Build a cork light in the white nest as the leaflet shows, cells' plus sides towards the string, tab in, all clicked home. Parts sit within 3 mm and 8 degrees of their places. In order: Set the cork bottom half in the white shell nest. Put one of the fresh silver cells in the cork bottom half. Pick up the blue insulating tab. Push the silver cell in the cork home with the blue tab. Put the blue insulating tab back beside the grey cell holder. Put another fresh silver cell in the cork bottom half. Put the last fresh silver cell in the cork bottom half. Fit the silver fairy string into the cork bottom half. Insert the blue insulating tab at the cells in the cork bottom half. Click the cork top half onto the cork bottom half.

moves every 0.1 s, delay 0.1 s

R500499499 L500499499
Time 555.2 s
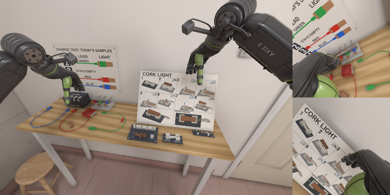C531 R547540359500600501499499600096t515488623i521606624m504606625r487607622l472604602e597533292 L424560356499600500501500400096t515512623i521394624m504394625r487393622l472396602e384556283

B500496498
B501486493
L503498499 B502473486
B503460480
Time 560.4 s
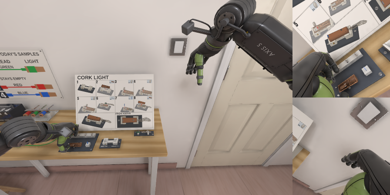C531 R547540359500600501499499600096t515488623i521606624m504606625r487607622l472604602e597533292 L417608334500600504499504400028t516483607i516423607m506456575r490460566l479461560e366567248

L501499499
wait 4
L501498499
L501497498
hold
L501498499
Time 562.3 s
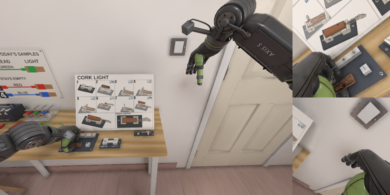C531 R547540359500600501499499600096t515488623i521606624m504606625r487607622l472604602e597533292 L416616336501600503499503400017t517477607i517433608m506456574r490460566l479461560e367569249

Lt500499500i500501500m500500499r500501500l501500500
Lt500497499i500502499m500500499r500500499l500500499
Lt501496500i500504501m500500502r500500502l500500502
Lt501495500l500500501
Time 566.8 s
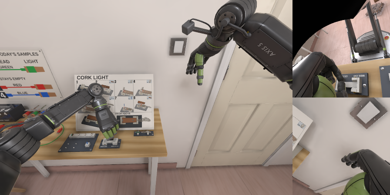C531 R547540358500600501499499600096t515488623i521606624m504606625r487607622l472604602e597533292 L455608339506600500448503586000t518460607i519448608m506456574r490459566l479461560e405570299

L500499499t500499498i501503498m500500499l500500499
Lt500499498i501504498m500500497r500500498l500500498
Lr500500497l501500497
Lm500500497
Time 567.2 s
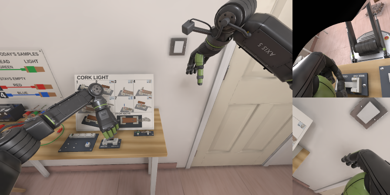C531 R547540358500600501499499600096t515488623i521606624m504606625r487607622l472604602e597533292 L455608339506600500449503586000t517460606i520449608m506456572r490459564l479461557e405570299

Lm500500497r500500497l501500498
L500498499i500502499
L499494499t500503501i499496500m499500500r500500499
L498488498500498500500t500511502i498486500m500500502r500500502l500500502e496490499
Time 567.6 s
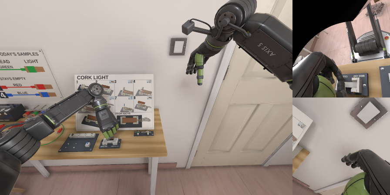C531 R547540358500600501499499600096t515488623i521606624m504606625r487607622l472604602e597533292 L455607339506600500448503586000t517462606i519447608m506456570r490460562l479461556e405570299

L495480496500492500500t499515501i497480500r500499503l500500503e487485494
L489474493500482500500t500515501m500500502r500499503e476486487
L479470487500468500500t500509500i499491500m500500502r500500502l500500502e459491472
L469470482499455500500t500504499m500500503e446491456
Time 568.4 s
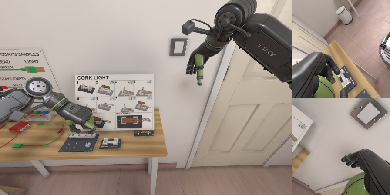C531 R547540358500600501499499600096t515488623i521606624m504606625r487607622l472604602e598533292 L432589327503600504400503493020t517478606i517428608m506456574r490460566l478461560e371562263

L454496471499442500500
L454500471499442500500
L454505471499442499500
L455509471499442499500e504488431
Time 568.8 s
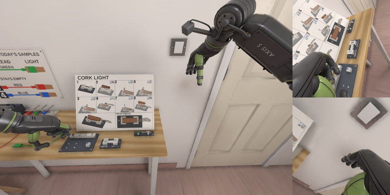C531 R547540359500600501499499600096t515488623i521606624m504606625r487607622l472604602e598533292 L411590316500600505440504420020t517478606i517428608m506456574r490460566l478461560e364555228

L456512471499441499500e509490442
L456515471500441499500e512490455
L457519472499442500500e509490469
L459523473499441500500e504494484
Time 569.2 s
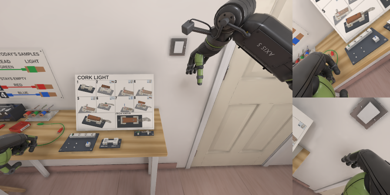C531 R547540359500600501499499600096t515488623i521606624m504606625r487607622l472604602e597533293 L392596304498600503521503402020t517478606i517428608m506456574r490460566l478461560e368550207

L460526474500441500500e500497498
L461530474500441500500e496500510
L464533474500441500500
L467536475500443500500
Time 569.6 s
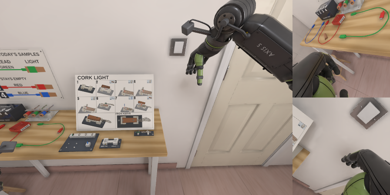C531 R547540359500600501499499600096t515488623i521606624m504606625r487607622l472604602e597533293 L375609292498600502588503452020t517478606i517428608m506456574r490460566l478461560e367550209

L470540476499454500500
L473542476499468501500
L477545476499483501500
L480546477499494500500
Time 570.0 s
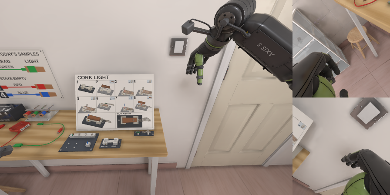C531 R547540359500600501499499600096t515488623i521606624m504606625r487607622l472604602e597533292 L364627282497600501600503500020t517478606i517428608m506456574r490460566l478461560e366550215

L484548479
L488549480
L492551482
L495551483500499500500
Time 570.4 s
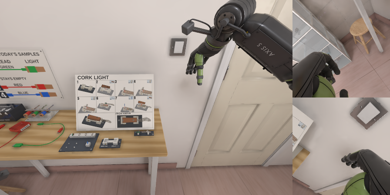C531 R547540359500600501499499600096t515488623i521606624m504606625r487607622l472604602e597533293 L358649274497600500600503500020t517478606i517428608m506456574r490460566l478461560e365551219

L499551484
L502551484
L506552485
L508552486
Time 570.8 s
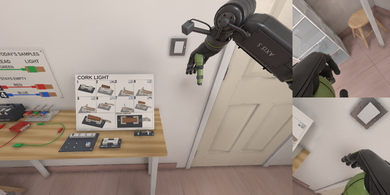C531 R547540359500600501499499600096t515488623i521606624m504606625r487607622l472604602e597533293 L358675266497600500600503501020t517478606i517428608m506456574r490460566l478461560e364561231

L511552487
L513551487500499501500
L515550488
L517549489e515546514
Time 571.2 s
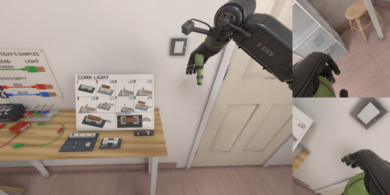C531 R547540359500600501499499600096t515488623i521606624m504606625r487607622l472604602e597533292 L363695262497600500600503501020t517478606i517428608m506456574r490460566l478461560e368578243

L519549489e518548505
L521549488e521549497
L524547489e524548492
L526545488e527546489
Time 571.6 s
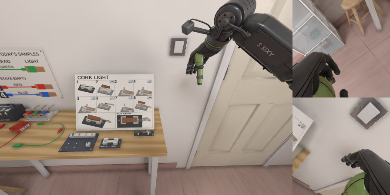C531 R547540359500600501499499600096t515488623i521606624m504606625r487607622l472604602e597533293 L372717257497600500600503501020t517478606i517428608m506456574r490460566l478461560e376599243

L525540489e529541486
L523536491e529536484
L519528492e525529485
L515520493e520521488
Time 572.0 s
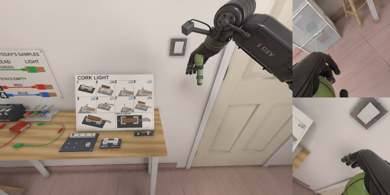C531 R547540359500600501499499600096t515488623i521606624m504606625r487607622l472604602e597533293 L382733253497600500600503501020t517478606i517428608m506456574r490460566l478461560e388615237

L510512495e513513492
L506506498e508507495
L502502500e503503497
hold
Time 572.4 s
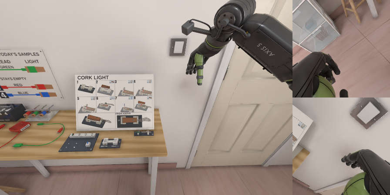C531 R547540359500600501499499600096t515488623i521606624m504606625r487607622l472604602e597533293 L385737252497600500600503501020t517478606i517428608m506456574r490460566l478461560e392619234

L501499500
hold
B500499499
B502494496
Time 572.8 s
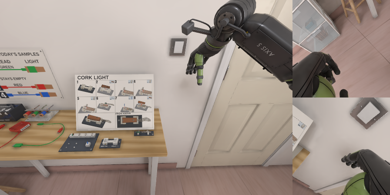C531 R547540359500600501499499600096t515488623i521606624m504606625r487607622l472604602e597533293 L385736252497600500600503501020t517478606i517428608m506456574r490460566l478461560e392619234

B505484491
B509472484
B512462478
B514453472
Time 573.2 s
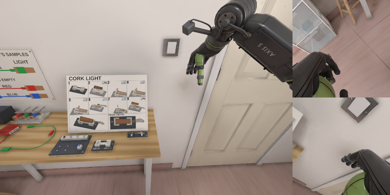C531 R548540359500600501499499600096t515488623i521606624m504606625r487607622l472604602e599533293 L386737252497600501600503501020t517478606i517428608m506456574r490460566l478461560e393618234

B516446468
B518441465
B519438463
B519436462
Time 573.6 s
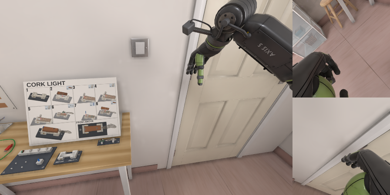C531 R548540359500600501499499600096t515488623i521606624m504606625r487607622l472604602e598533292 L386736252497600500600503501020t517478606i517428608m506456574r490460566l478461560e392618234

B518436462
B518439464
B516444467
B515450471
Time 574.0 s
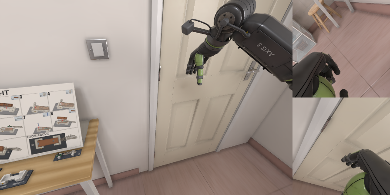C531 R547540359500600500499500600096t515488623i521606624m504606625r487607622l472604602e593533292 L385736251497600500600503501020t517478606i517428608m506456574r490460566l478461560e388618231

B513458475
B510467480
B507478486
L499501499 B503489493
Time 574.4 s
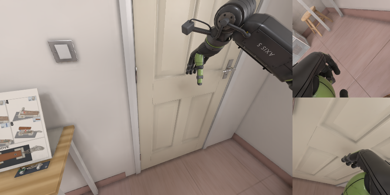C531 R547540359499600501499499600096t515488623i521606624m504606625r487607622l472604602e595533292 L384736251497600500600503501020t517478606i517428608m506456574r490460566l478461560e390619233

hold
hold
hold
hold
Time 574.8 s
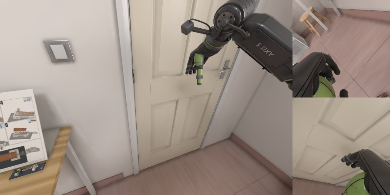C531 R547540359500600501499499600096t515488623i521606624m504606625r487607622l472604602e598533293 L386737252497600500600503501020t517478606i517428608m506456574r490460566l478461560e393619234

hold
hold
hold
hold
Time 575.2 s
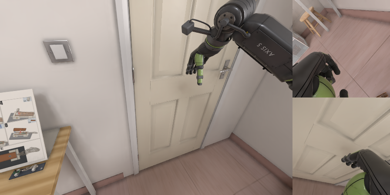C531 R547540359500600501499499600096t515488623i521606624m504606625r487607622l472604602e597533293 L385736251497600500600503501020t517478606i517428608m506456574r490460566l478461560e392619234

hold
R501502500 L500502500
R501506500e500507500 L500506500e500507500
R501511500e499512500 L501510500e499512500
R500515499e499516500 L500514500e498516500
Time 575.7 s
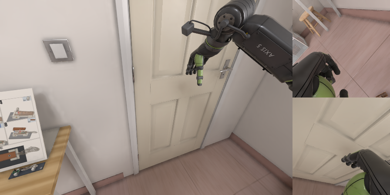C531 R547540359500600501499499600096t515488623i521606624m504606625r487607622l472604602e597533293 L385737252497600500600503501020t517478606i517428608m506456574r490460566l478461560e392619234

R500517499e500519500 L500518500e500519500
R500522499e501522500 L500523500e502523500
R501526500e502524500 L501526500e505525500
R501525500e502523500 L500524499e504524500
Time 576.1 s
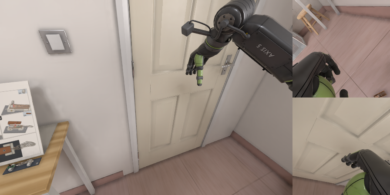C531 R547541359500600501499499600096t515488623i521606624m504606625r487607622l472604602e598534293 L385738252497600500600503501020t517478606i517428608m506456574r490460566l478461560e393620234

R501522500e501521500 L500520500e501521500
R500518500e500519500 L500517500e498519500
R500518500e499520500 L500518500e499520500
R501519499e500521500 L500520500e500521500
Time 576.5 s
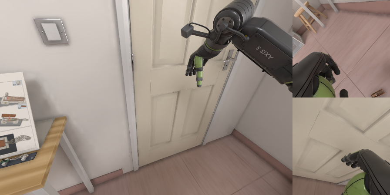C531 R547541359500600501499499600096t515488623i521606624m504606625r487607622l472604602e598534293 L385738252497600500600503501020t517478606i517428608m506456574r490460566l478461560e393620234

R501522500e501522500 L500522500e501522500
R501521500e500521500 L500520500e499521500
R500521500e500521500 L500520500e499521500
R500521500e500522500 L500521500e500522500
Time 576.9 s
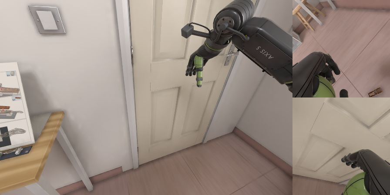C531 R547542359500600501499499600096t515488623i521606624m504606625r487607622l472604602e598533293 L385738252497600500600503501020t517478606i517428608m506456574r490460566l478461560e394619234

R500520500e500522500 L500520500e500521500
R501519500e500520500 L500519500e499520500
R501520500e500521500 L500520500e500521500
R501522500e500522500 L500521500e501522500
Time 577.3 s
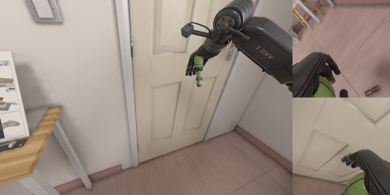C531 R547541359500600501499499600096t515488623i521606624m504606625r487607622l472604602e598534293 L385738252497600500600503501020t517478606i517428608m506456574r490460566l478461560e394620234

R500521500e500521500 L500520500e500521500
R500520500e500520500 L500520500e499520500
R500520500e500521500 L500520500e499521500
R501521500e500522500 L500521500e500521500
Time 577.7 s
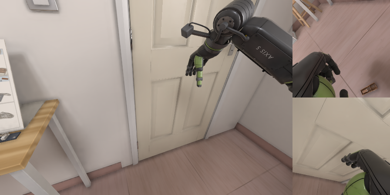C531 R547541359500600501499499600096t515488623i521606624m504606625r487607622l472604602e598534293 L385738252497600500600503501020t517478606i517428608m506456574r490460566l478461560e394620234

R501520500e500521500 L500520500e499521500
R501521500e500522500 L500521500e500521500
R500521500e500521500 L500519500e499521500
R500521500e500521500 L501520500e500521500
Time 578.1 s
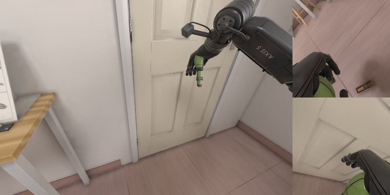C531 R547541359500600501499499600096t515488623i521606624m504606625r487607622l472604602e598534293 L385738252497600500600503501020t517478606i517428608m506456574r490460566l478461560e393620234

R500520500e500521500 L500520500e500521500
R501519500e499520500 L500518500e499520500
R500515501e498517500 L500514500e495516500
R500510501e498513500 L500510500e495512499
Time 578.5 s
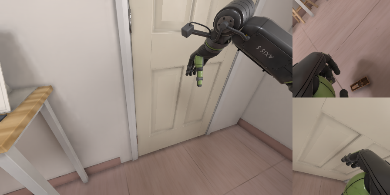C531 R547541359500600501499499600096t515488623i521606624m504606625r487607622l472604602e597533293 L385737252497600500600503501020t517478606i517428608m506456574r490460566l478461560e393619234

R500505500e499507500 L500506500e497507500
L500502500e500502500
hold
hold
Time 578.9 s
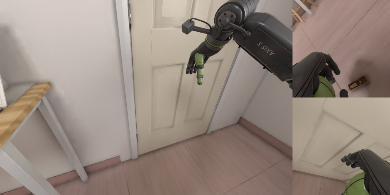C531 R547539359500600501499499600096t515488623i521606624m504606625r487607622l472604602e597533293 L385736252497600500600503501020t517478606i517428608m506456574r490460566l478461560e392618234

hold
hold
L499509505500501500500t500499500i500501500
L498518509500503500500t500497500i500504499m500500498r500500498l500500499e520515499
L498524510500504500500t500495500i500504500m499500500r500499500l501500500e528520498
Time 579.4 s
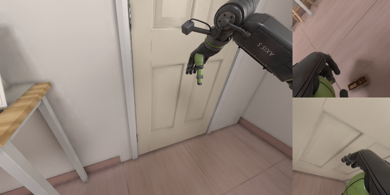C531 R547540359500600501499499600096t515488623i521606624m504606625r487607622l472604602e597533293 L385739253497600501600503500020t517478606i517429608m506456574r490460566l478461560e396622234

L497525506500503501500t500498499i500502499m500500499r500500499e533521501
L498520503500502501500t500498500i500502500m500500501r500500501e529518504
L500513501t500501500
L500508500t500499500
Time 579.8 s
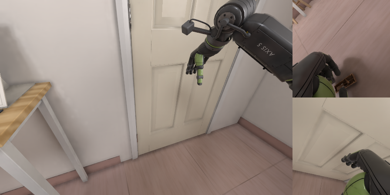C531 R547540359500600501499499600096t515488623i521606624m504606625r487607622l472604602e597533293 L384748256497600500600503496015t517474606i517432607m506456574r490460566l479461559e408629235

L500505500i500502500m500500499r500500499l500500499
Lt501500500i500500501m500500501r500500501l499500500
L500500500t501500500i500499500r500500501
Li500499500m500500501r500500501l500500501
